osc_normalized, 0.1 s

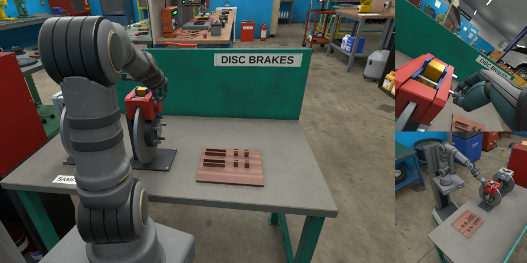R 514 170 1026, 22 23 -95, 98 -2 22, 2, tips 11 31 103, 19 49 106, 3 42 104. Base. Camera -165 -263 1350, 79 34 -50, 38 -92 -3

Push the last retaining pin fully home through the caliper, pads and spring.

[-0.003, 0.014, 0.002, 0.000, 0.000, 0.000, 1.00, 0.000, 0.000, 0.000, 0.000, 0.000, 0.000, 0.000, 0.000, 0.000, 0.000, 0.000, 0.000]
